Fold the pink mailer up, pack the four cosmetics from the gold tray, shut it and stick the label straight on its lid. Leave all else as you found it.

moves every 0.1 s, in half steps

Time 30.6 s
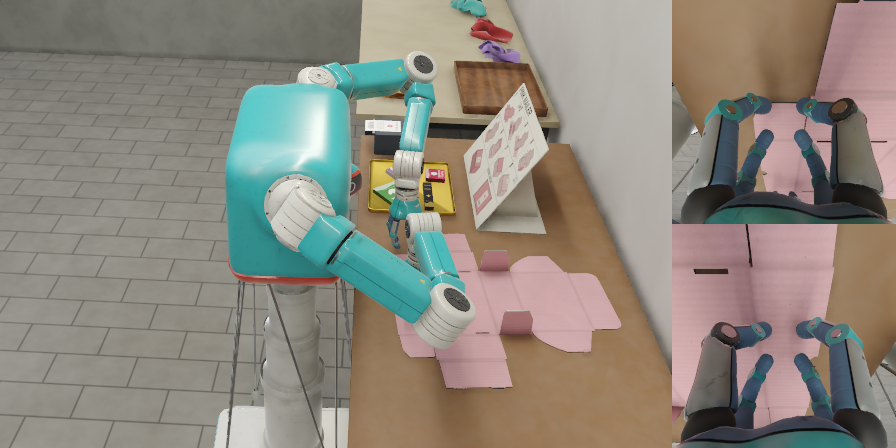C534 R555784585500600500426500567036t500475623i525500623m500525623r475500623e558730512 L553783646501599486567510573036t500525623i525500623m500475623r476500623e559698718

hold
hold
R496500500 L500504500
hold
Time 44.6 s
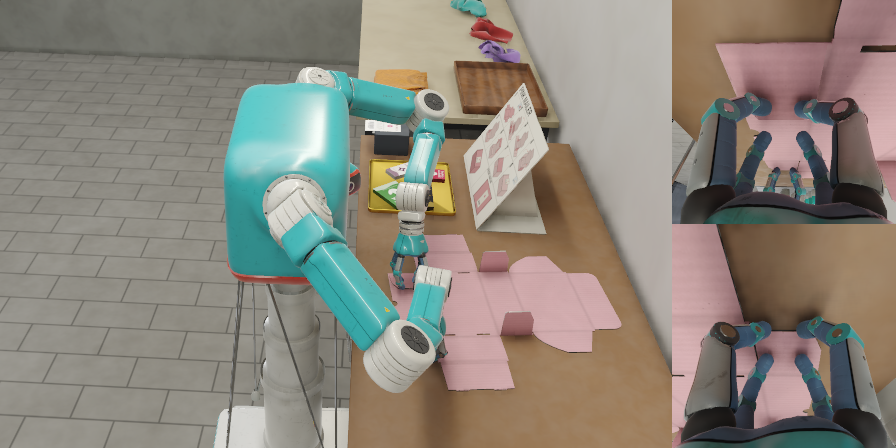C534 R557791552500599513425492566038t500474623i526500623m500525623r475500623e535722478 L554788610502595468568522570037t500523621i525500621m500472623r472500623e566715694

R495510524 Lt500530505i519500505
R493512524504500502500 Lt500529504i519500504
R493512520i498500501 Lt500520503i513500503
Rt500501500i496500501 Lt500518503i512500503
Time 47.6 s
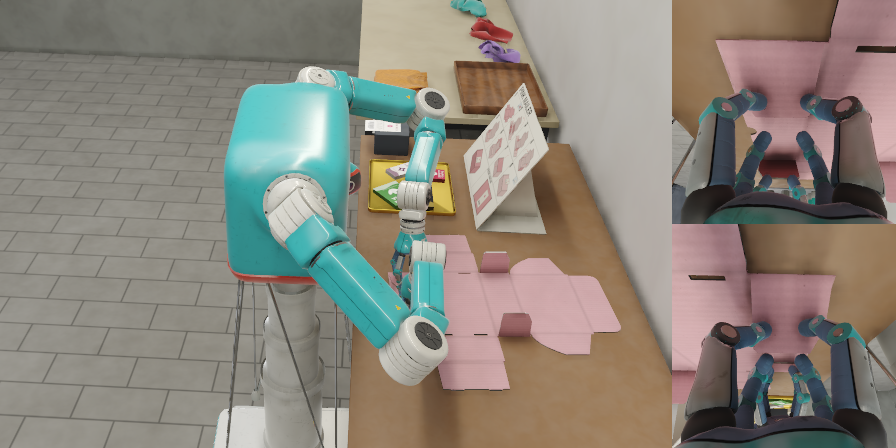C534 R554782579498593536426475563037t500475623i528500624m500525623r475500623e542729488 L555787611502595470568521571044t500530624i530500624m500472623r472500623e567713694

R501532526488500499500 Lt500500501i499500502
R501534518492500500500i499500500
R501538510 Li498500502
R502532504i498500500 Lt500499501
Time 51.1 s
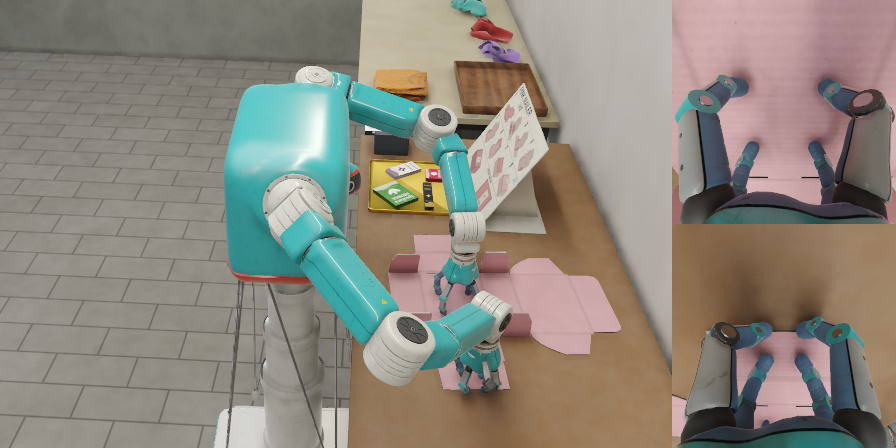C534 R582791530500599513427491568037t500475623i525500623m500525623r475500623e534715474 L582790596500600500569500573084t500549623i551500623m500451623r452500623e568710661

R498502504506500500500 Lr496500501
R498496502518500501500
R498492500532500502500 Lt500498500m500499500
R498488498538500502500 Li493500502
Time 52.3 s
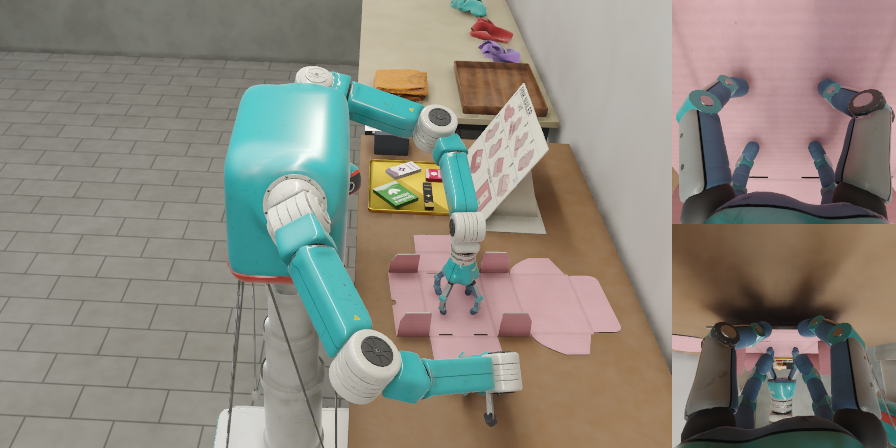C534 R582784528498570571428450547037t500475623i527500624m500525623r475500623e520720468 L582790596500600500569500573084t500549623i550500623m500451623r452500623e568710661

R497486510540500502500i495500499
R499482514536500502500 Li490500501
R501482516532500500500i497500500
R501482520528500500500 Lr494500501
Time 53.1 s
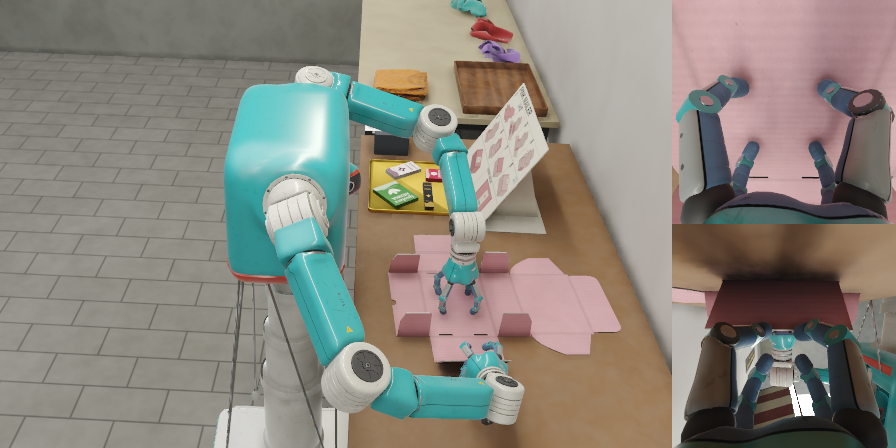C534 R581775532498539592428435526036t500476623i522500622m500525623r475500623e517728470 L582790596500600500569500573084t500549623i550500623m500451623r452500623e568710661

hold
R500504508502498502500i504500501 L498532500
Lt500499500
Ri505500501
Rt500495501i510500501m500504500r496500500
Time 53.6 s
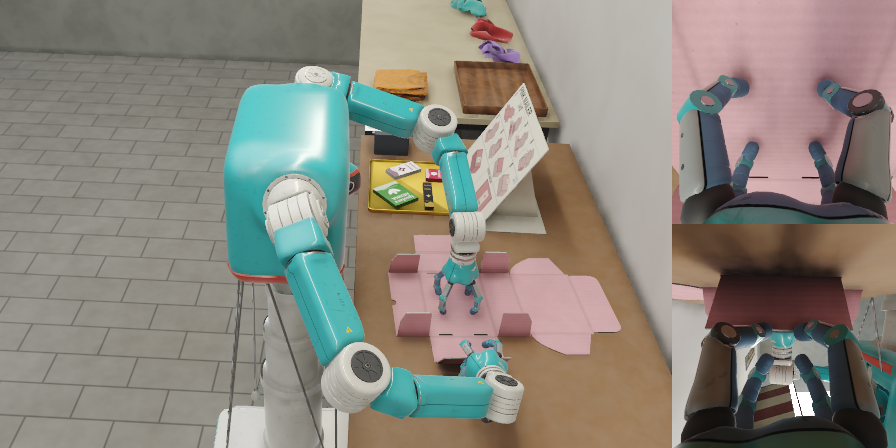C534 R581774533498538592428435525036t500476623i522500622m500525623r475500623e517729470 L582790596500600500569500573084t500548623i550500623m500451623r452500623e568710661

R499502510t500484501i520500501m500512500r487500500 Lt500500501i488500501
R499500514t500480500i524500500m500513500r486500500 Lt500500501
R499500514t500482500i524500500m500511500 Lt500501500
R497502514t500495500i525500501
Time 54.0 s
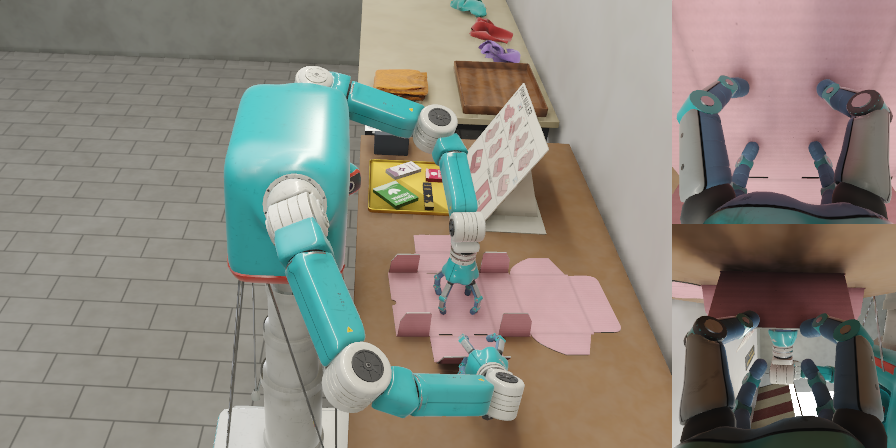C534 R582773534498538592428435525065t500458623i530500620m500536623r463500624e517728470 L582790596500600500569500573084t500548624i550500623m500451623r452500623e568710661

R495504518500498502500t500502500i525500502 Lr492500501
R493506520498498502500t500504500i525500502 Lm500501500
R499502518494500500500t500502500i505500501m500497500r504500500 Li487500501
R503500516492500500500t500511498i476500498m500483496r517500496
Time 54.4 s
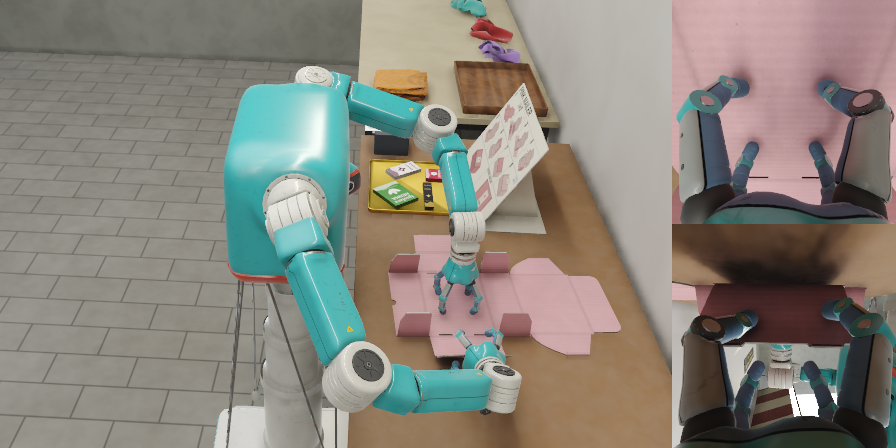C534 R581774538497540591428436526066t500459623i553500622m500539623r461500623e517728470 L582790596500600500569500573084t500549623i550500623m500451623r451500623e568710661

R501490514490500501500t500521494i456500490m500469489r532500488
R501476512488500501500t500528490i451500482m500463482r537500481
R501458520488500499500t500494502i506500502m500513503r486500503
R500446534490500499500t500484505i524500507 Li487500501
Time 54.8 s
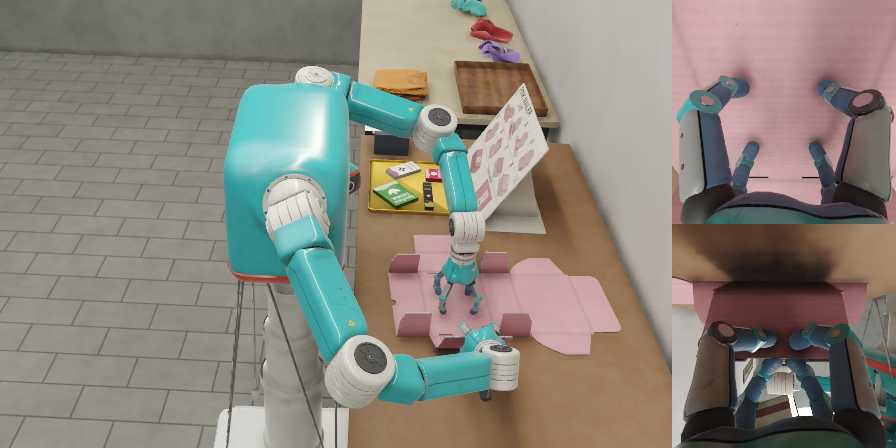C534 R581768541497548588428438532018t500481617i516500616m500512614r488500614e518722468 L582790596500600500569500573084t500549623i550500623m500451623r451500623e568710661

R501444550492500502500t500480506i531500508m500533509r466500509 Lt500501500
R501450560492500502500i524500503m500516503r484500503
R500460568i515500500m500505500r495500500
R502468572i500500499 Li486500501r492500501
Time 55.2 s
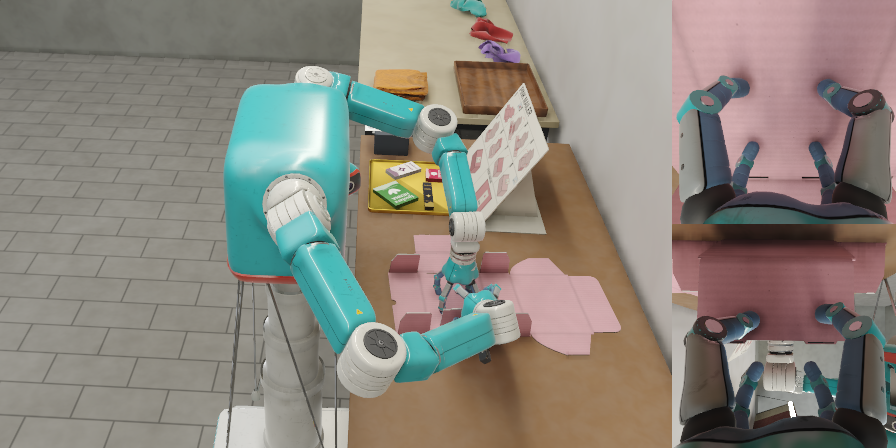C534 R580756554497553585428440535066t500461623i548500624m500540623r459500624e523716468 L582790597500600500569500573084t500549623i550500623m500451623r451500623e568710661

R502478570i492500499
R500488564i490500500r501500500
R501496550i493500500
R502498528500500500500
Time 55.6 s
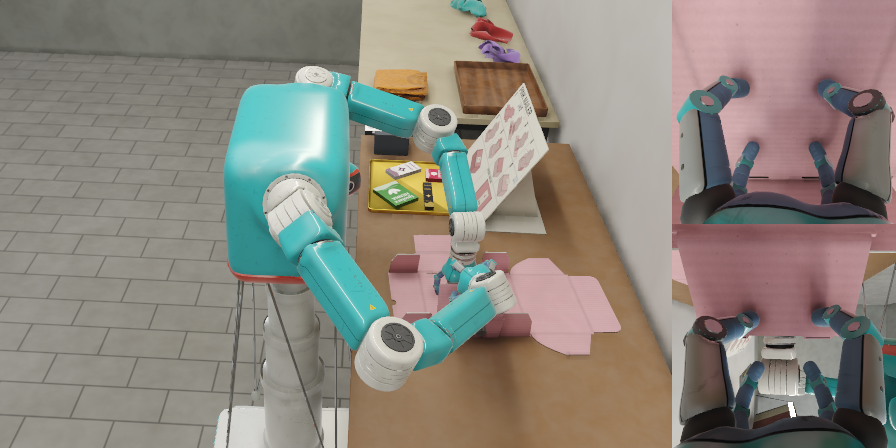C534 R580752568497553585428440535065t500461623i542500624m500539623r460500623e530716472 L582790597500600500569500573084t500549623i549500623m500451623r451500623e568710661

R504486470494500500500i496500500
R503474414488500499500
R504480390480500499500i497500499
R506496398474500501500 Li486500501
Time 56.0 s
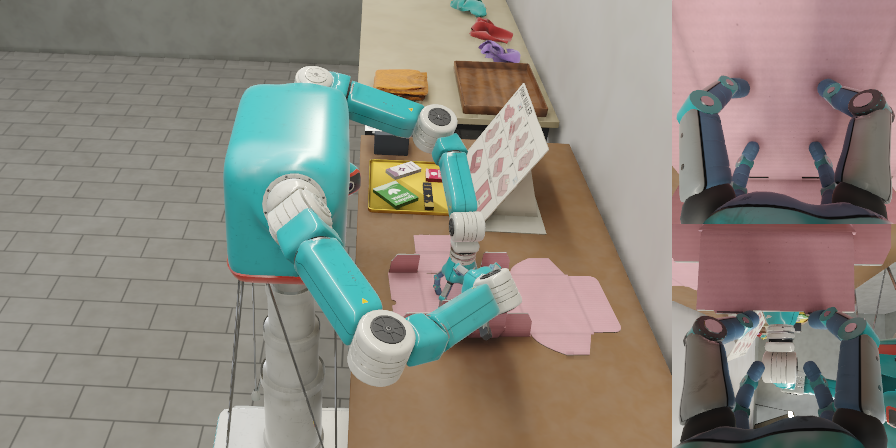C534 R580748554498561579428444541065t500461623i539500623m500539623r461500623e525708467 L582790597500600500569500573084t500549623i549500623m500451623r451500623e568710662

R505504438482500501500i499500500
Ri501500500
hold
hold
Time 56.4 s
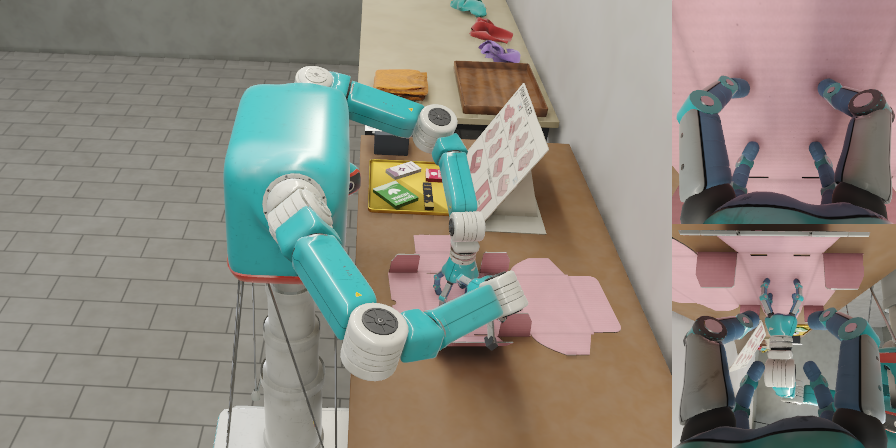C534 R581748546498567574428447545065t500461623i538500623m500539623r461500623e523704466 L582790597500600500569500573084t500549623i549500623m500451623r451500623e568710662

Ri501500500
Li485500501
R504504498
R508506498
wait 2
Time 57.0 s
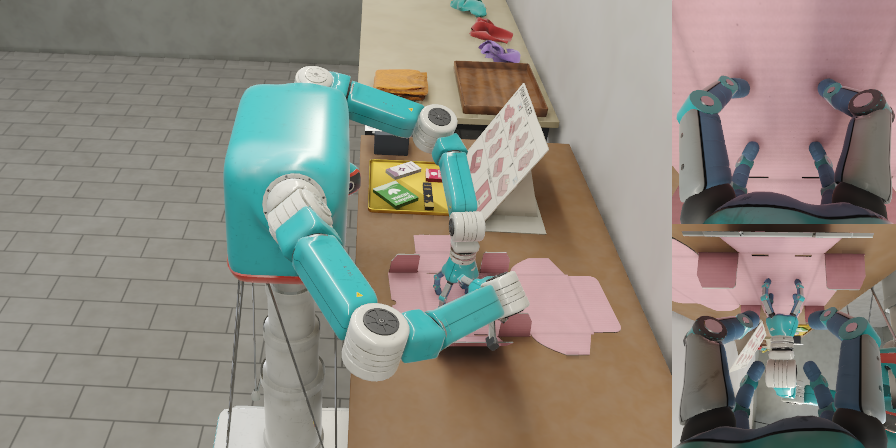C534 R581748546497567574428447545065t500461623i539500623m500539623r461500623e524704466 L582790597500600500569500573084t500549623i549500623m500451623r451500623e568710662

R496502502494500500500t500501500i499500500m500499500r501500500
R464496526470500500500t500509500i491500500m500491500r509500500 Lt500499500
R429498552444500499500t500512500i488500500m500488500r512500500
R417528559434500498500t500512500i488500500m500488500r512500500
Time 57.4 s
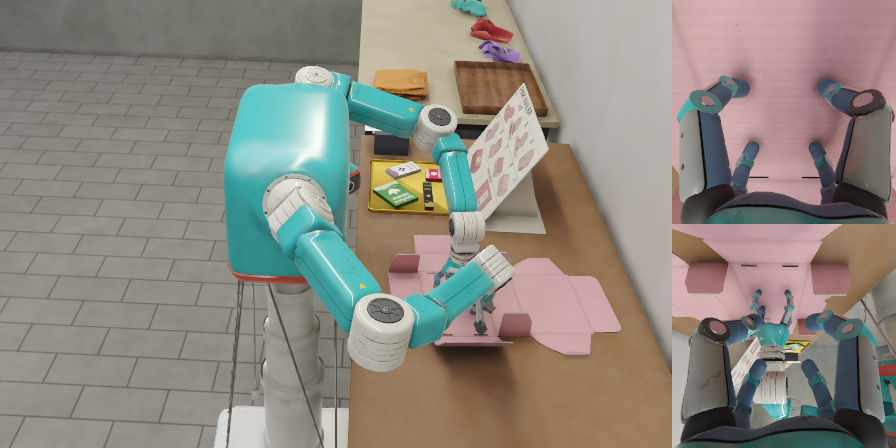C534 R573748552497582558427459555053t500467623i533500623m500534623r466500623e527698467 L582790597500600500569500573084t500549623i549500623m500451623r451500623e568710662

R419562558434502498500t500505499i494500499m500494499r506500499 Lr492500500
R423578556436502498500t500515494i479500492m500479492r522500491 Lr493500500
R431580552440502499500t500503499i497500499m500497499r504500499
R450578539454502497500t500513495i482500493m500482493r519500493 Lt500501500
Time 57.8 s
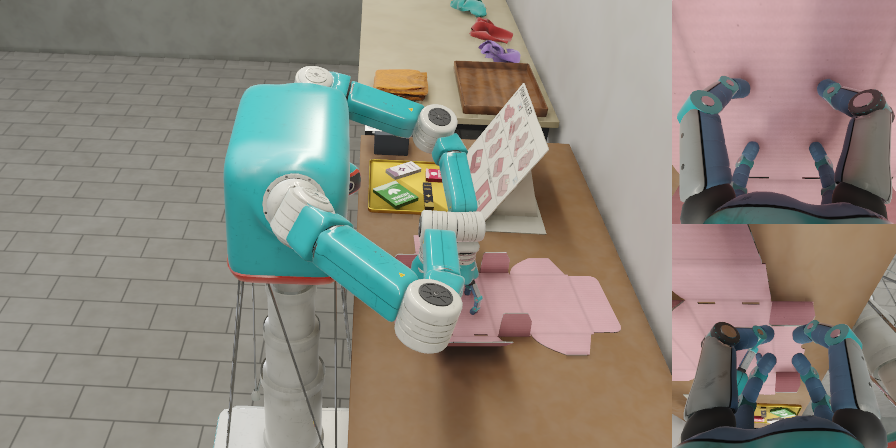C534 R555763563499599513427490567025t500480620i518500619m500518619r482500619e549705484 L582790597500600500569500573084t500549623i549500623m500451623r450500623e568710661

R469574524472502496500t500495503i506500504m500506504r494500504
R485574509488502499500i507500503m500506503r493500503
R498568500
R502544498i506500502 Lr494500501
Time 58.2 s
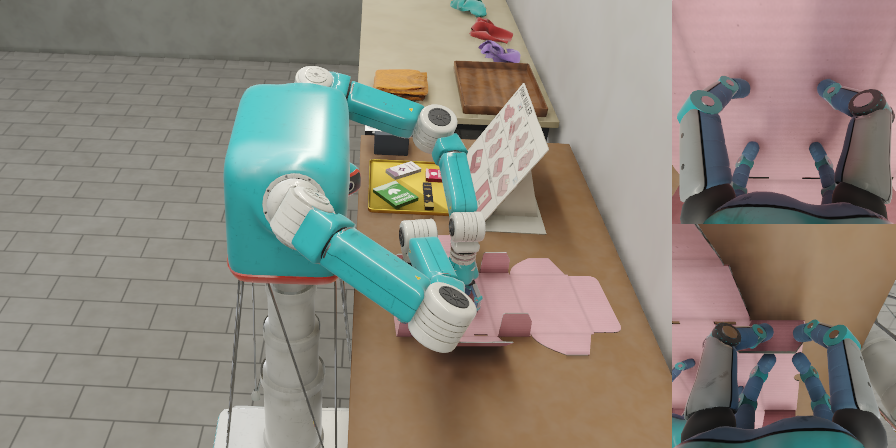C534 R550778566500600500427500569033t500476623i522500622m500523622r478500622e554716494 L582790597500600500569500573084t500549623i549500623m500451623r450500623e568710661

R502516498500500500500
Lm500499500
hold
hold
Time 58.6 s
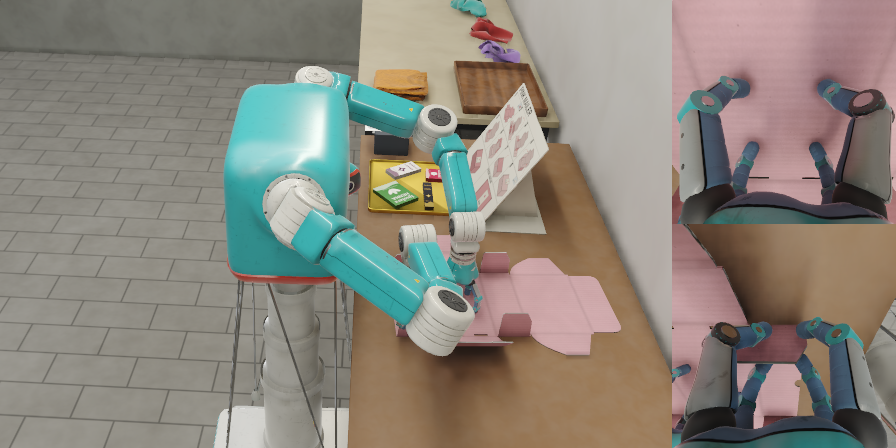C534 R550780566500600500427500569036t500475623i525500623m500524623r475500623e553717494 L582790597500600500569500573084t500549623i549500623m500451623r450500623e568710661

hold
hold
hold
hold
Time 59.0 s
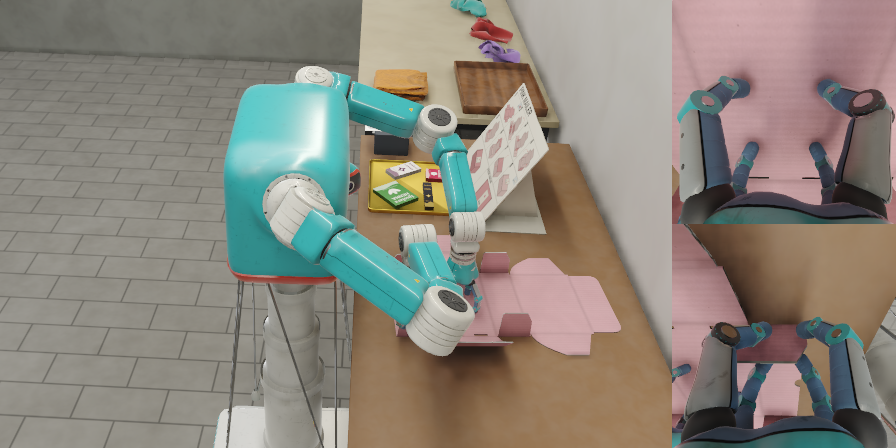C534 R550780566500600500427500569036t500475623i525500623m500524623r475500623e553717494 L582790597500600500569500573084t500549623i549500623m500451623r450500623e568710661

R502502500t500505500i495500500m500496500r504500500 Lr495500501
hold
R502504502t500505500i495500500m500496500r504500500
R502504502t500505500i494500500m500496500r505500500 Li486500502r495500502
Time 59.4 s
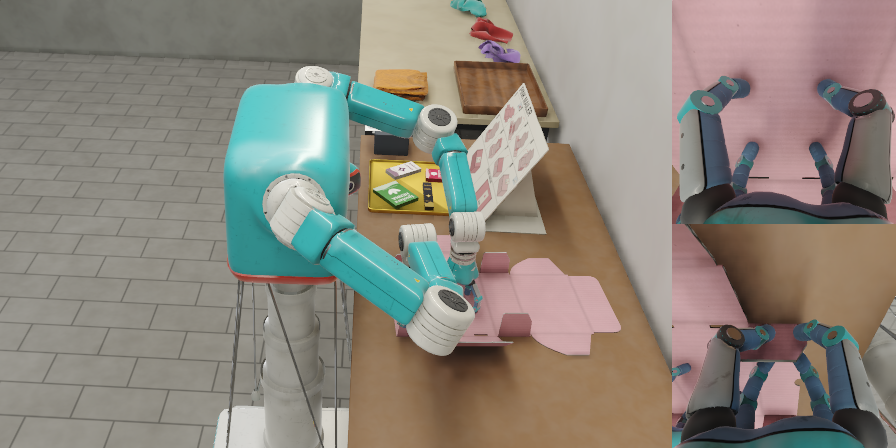C534 R550779567500600500427500569028t500480623i521500623m500521623r479500623e554717494 L582790597500600500569500573084t500549623i549500623m500451623r450500623e568710661

Rt500505500i495500500m500496500
R502504500t500505500i494500500m500496500r505500500
R502504502t500505500i494500500m500496500r505500500 L498532500
Rt500505500i494500500m500496500r505500500 Li485500501
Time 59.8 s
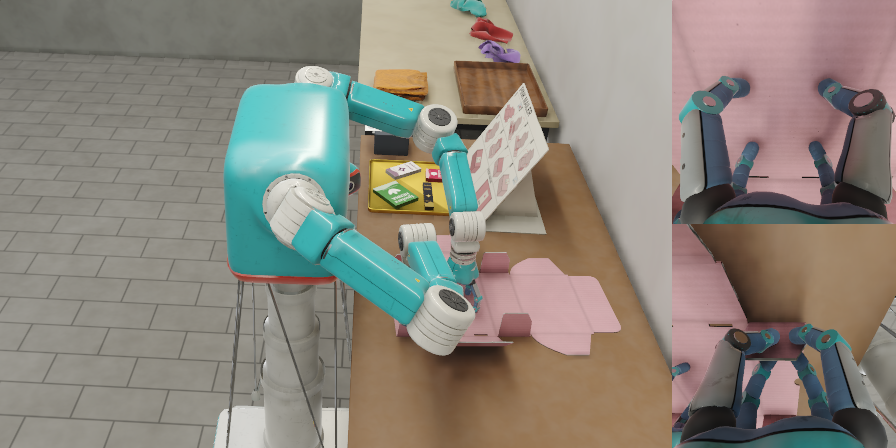C534 R550780567500600500427500568018t500486623i515500624m500517623r483500623e554718495 L582790597500600500569500573085t500549623i549500624m500451623r451500624e568710661

R502502502t500505500i494500500m500496500r505500500
Rt500505500i494500499m500495500r505500500
Rt500505500i494500499m500495500r505500500 Lr495500500
R502504500t500505500i494500500m500495500r505500500 Li486500500
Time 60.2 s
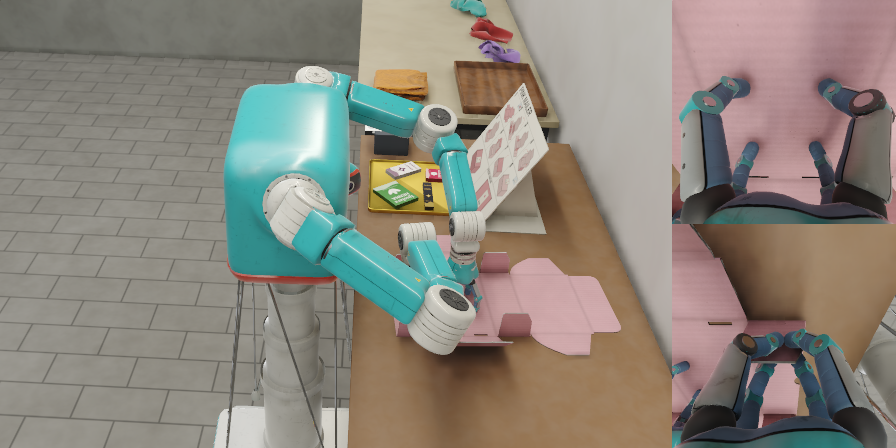C534 R550779567500600500427500569008t500491624i509500623m500513623r488500624e554718495 L582790597500600500569500573085t500549623i549500624m500451623r451500624e568710662

Rt500503500i499500500m500495500r501500500
R502504500t500503498i496500498m500497498r504500498 Li486500500
Rt500507495i489500493m500491494r511500494 Lt500499500
Rt500511492i483500489m500485490r517500490
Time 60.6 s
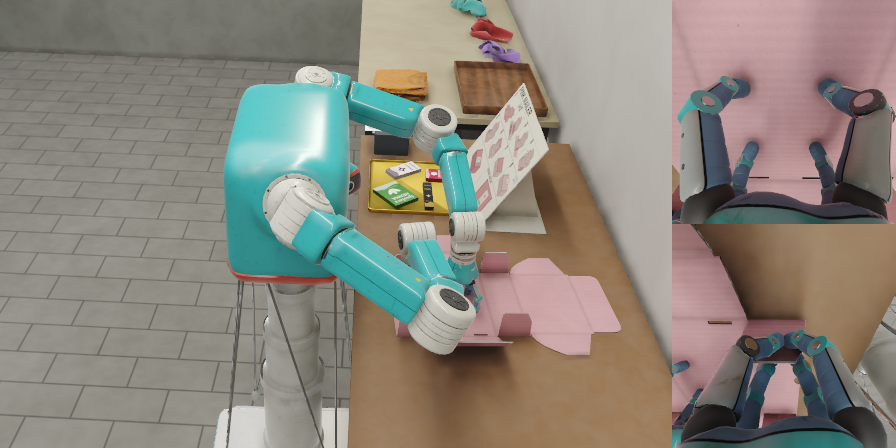C534 R550779568501600500427500569005t500492624i508500624m500511623r489500623e554718496 L581790597499600500569500573085t500549623i549500623m500451623r450500623e568710661

Rt500512493i483500489m500484491r517500490
Rm500486492 Lr496500501
R504500498
R510496499
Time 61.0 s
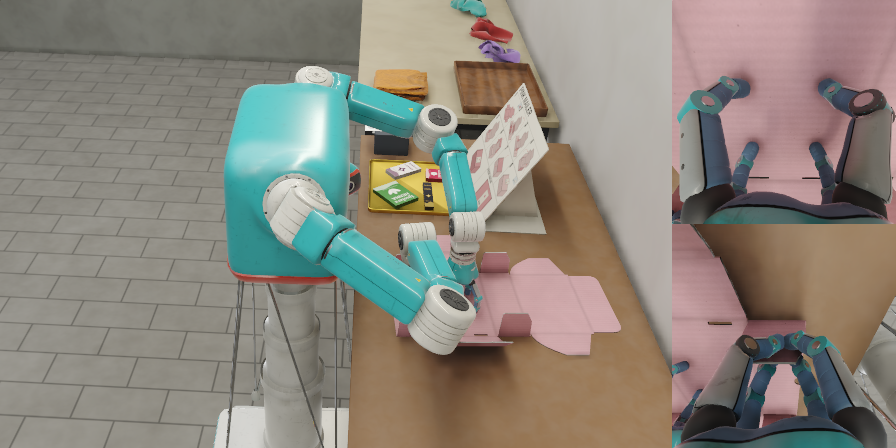C534 R550779568500600500427500568003t500493623i507500623m500509622r491500623e554718496 L581790597500600500569500573085t500549623i549500623m500451623r450500623e568710661

R518492501
R526488501
R534486500e508476500 Lr497500501
R544488500
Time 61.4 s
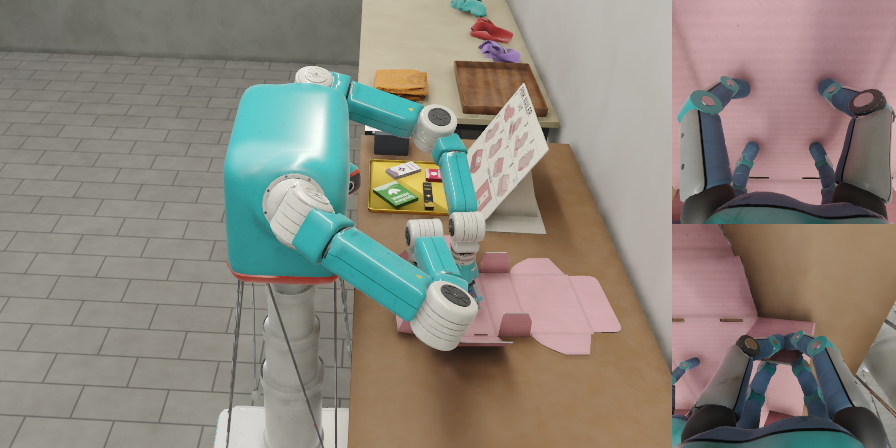C534 R554777568500600500427500568003t500493623i507500623m500509622r491500623e555715496 L582790597500600500569500573085t500549623i549500623m500451623r450500623e568710661

R550492501
R552498501
R554504501i484499490m500488494r515499491 Lt500499500i487500501
R554512501 Lm500501500
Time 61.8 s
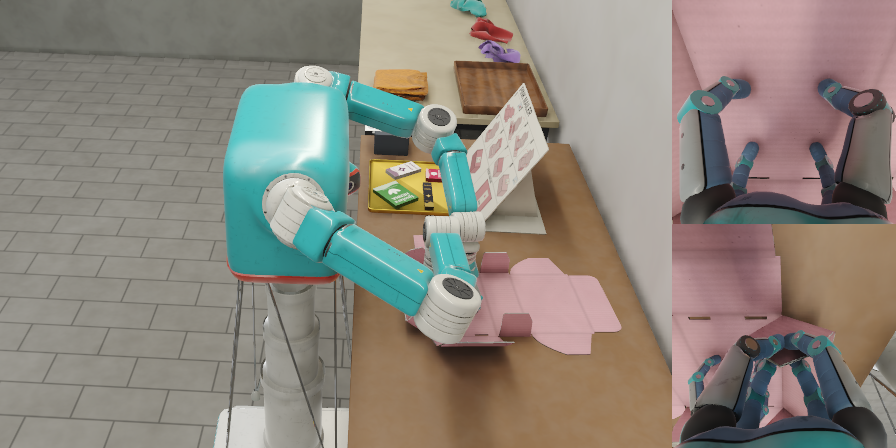C534 R563775568499600500427500568002t500493623i507500623m500508621r491500623e557712497 L582790597500600500568500573085t500549623i548500623m500451623r450500623e568710661

R552520501 Lr498500502
R548526501 Lr499500502
R540530500i483499490m501490495r515499490 Li488500501
R532532500
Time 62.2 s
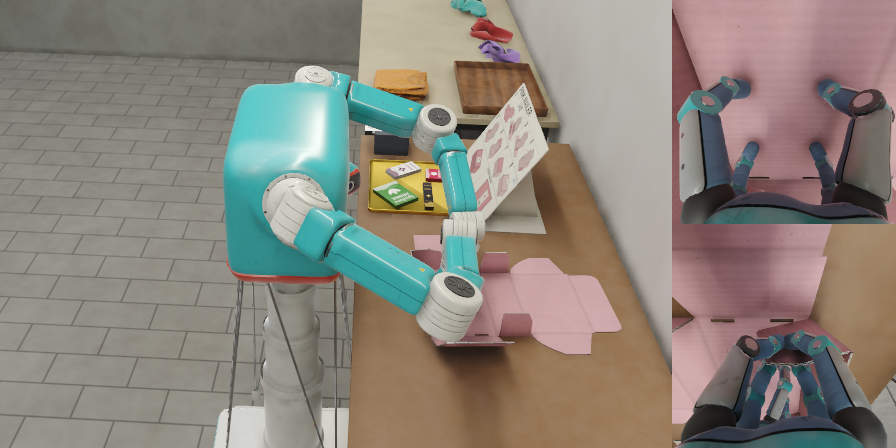C534 R571778568500600500427500568001t500493623i508500623m500508621r491500623e557713498 L582790597500600500568500573084t500549623i548500623m500451623r450500623e568710662

R524530499i483499490m501490495r516499490
R516524501i483499490m501490495r516499490 Lr499500501
R502514500i483499490m501490495r516499490 Li488500502
R490500499t500511493i483498490m501491495r516498490 Lr500500501
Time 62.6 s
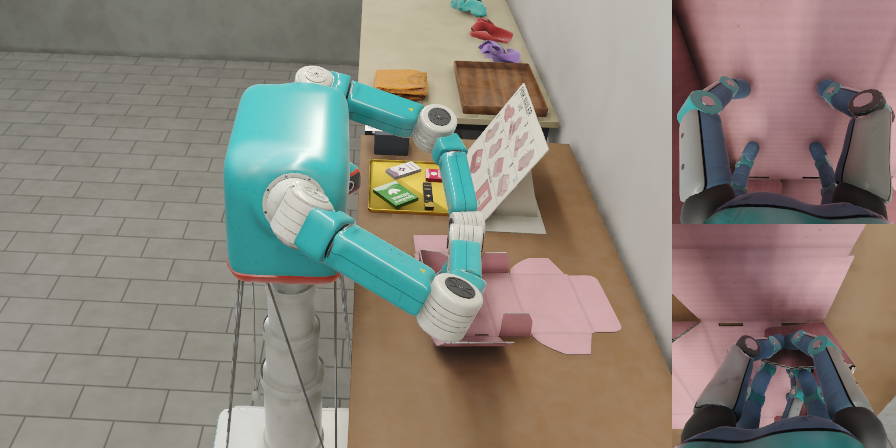C534 R575781569500600500427500568001t500493623i507500623m500508621r491500623e558714499 L582790597500600500568500573084t500548623i548500623m500451623r450500623e568710662

R478490499i483498490m501491495r516498490
R468486498i483498490m501491495r516498490
R464486498i483498489m501491495r516498490
R462490498i483498489m501490495r515498490 Li488500501
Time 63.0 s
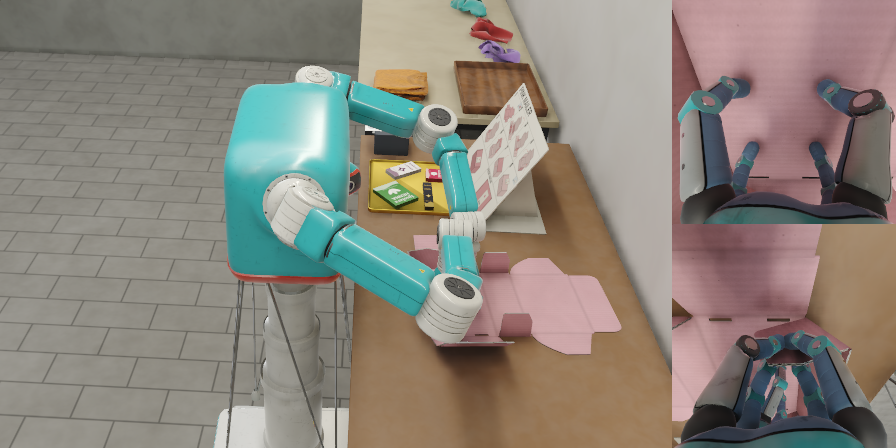C534 R569777568501600500427501568002t500494623i508500623m500509622r491500622e557713497 L582790596500600500568500573084t500548623i549500623m500451623r451500623e568710661

R472496498i483498489m501490495r515498491 Lt500501500
R486500499i483498489m501490495r515498491
Ri483498489m501489494r515498491 Lr500500501
Ri483498489m501489494r515498492
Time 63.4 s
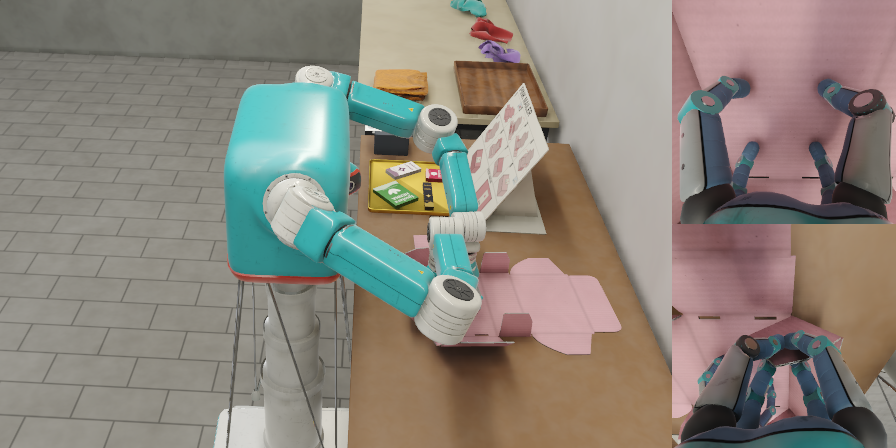C534 R565776568501600500427501568002t500494623i508500623m500509622r491500622e556713496 L582790596500600500568500573084t500549623i549500623m500451623r451500623e568710661

Ri483498489m502489494r515498492
Rt500506497i491499495m501495497r508499496
Rt500501500i499500500m500500499r501500500
Rt500498500i502500500m500502500r499500500
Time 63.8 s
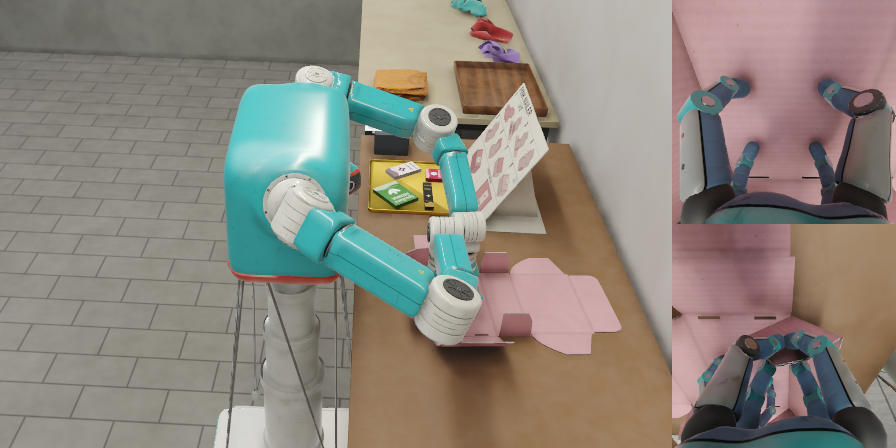C534 R565776568501600500427501568003t500493623i508500623m500509622r491500622e556713496 L582790596500600500568501573084t500549623i549500623m500451623r451500623e568710661

R502504500500500502500t500497500i503500500m500503500r497500500
R502504500t500496499i504500499m500504500r496500499
Rt500491499i509500499m500509500r491500499
Rt500486499i514500499m500511500r485500500
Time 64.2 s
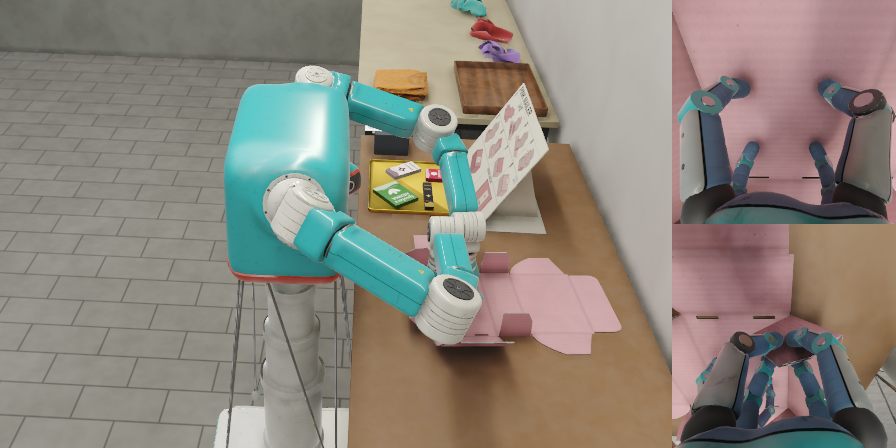C534 R565776568500600500427500568012t500488623i512500623m500513622r487500622e557713497 L582790596500600500568500573084t500549623i549500623m500451623r451500623e568710661

Rt500489501i511500500m500509501r489500501
Rt500494501i507500501r495500502 Lr501500501
Ri502500501r500500501
hold
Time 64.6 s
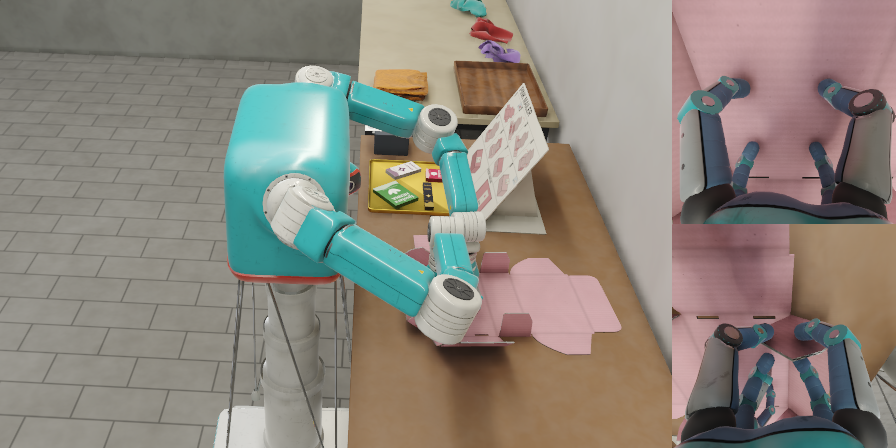C534 R565776568500600500427500568031t500478623i523500623m500522623r477500623e557713497 L582790596500600500568500573084t500549623i549500623m500451623r451500623e568710661

hold
R502502498
hold
R518504499500500498500e504490500
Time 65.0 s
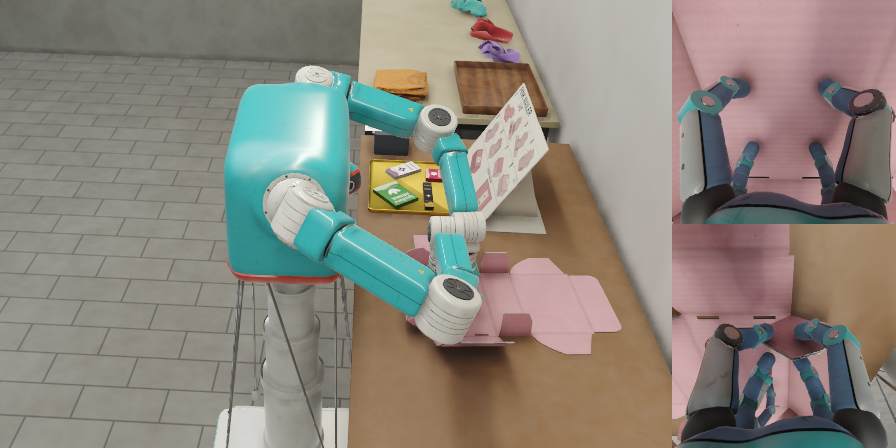C534 R565775568500600500427500568031t500478623i523500623m500522623r478500623e557713497 L582790596499600500568500573084t500549623i549500623m500451623r451500623e568710661

R546508499500500494500
R566510500500500492500
R570508502500500492500
R570508500500500492500
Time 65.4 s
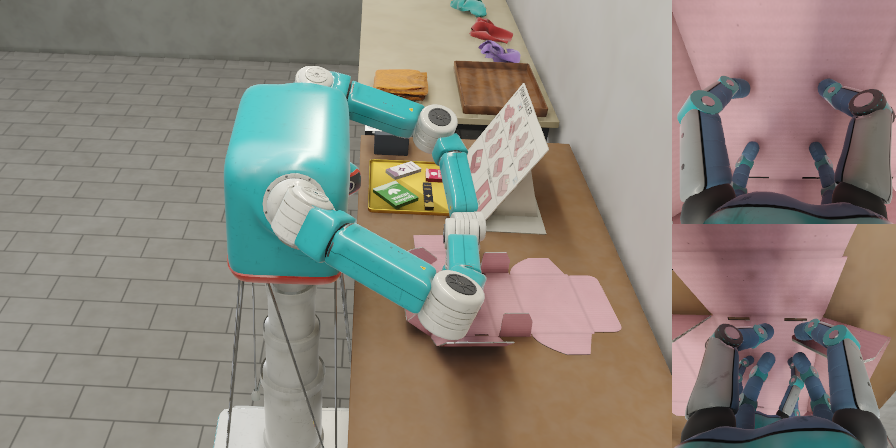C534 R577777568505600500427504568031t500478623i523500623m500522623r478500623e558712499 L582790596500600500568500573084t500549623i549500623m500451623r451500623e568710661

R570508500501500490500
R570508500501500490500 Lt500499500r502500501
R572508500501500490500
R570508500501498490500
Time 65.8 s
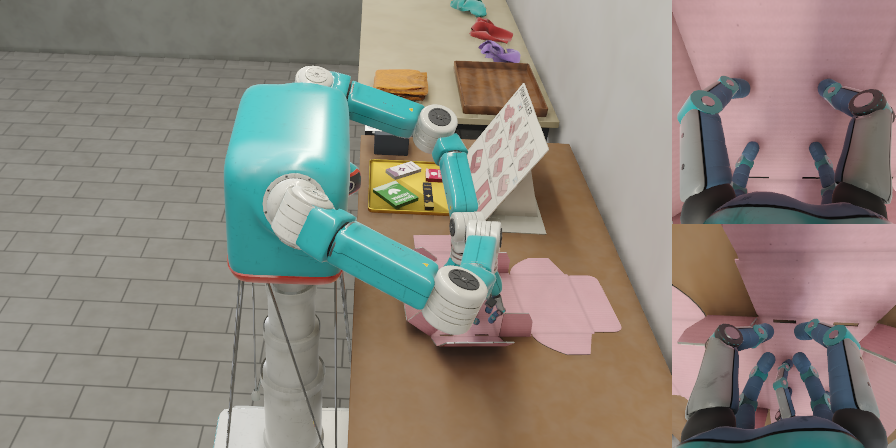C534 R592778569512599500428509568031t500478623i523500623m500522623r478500623e560712502 L582790596499600500568500573084t500549623i549500623m500451623r451500623e568710661

R570508500501498490500 Li488500501
R570510500501500490500
R570510500501500490500
R554508501
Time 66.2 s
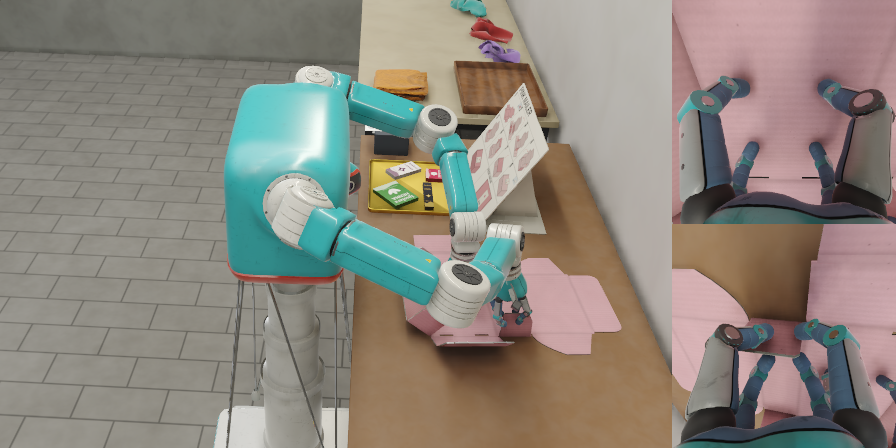C534 R608779569519598501428514568031t500478623i523500623m500522623r478500623e562712507 L582790596500600500568500573084t500549623i549500623m500451623r451500623e568710661

R526504499
R506504498500500498500
hold
hold
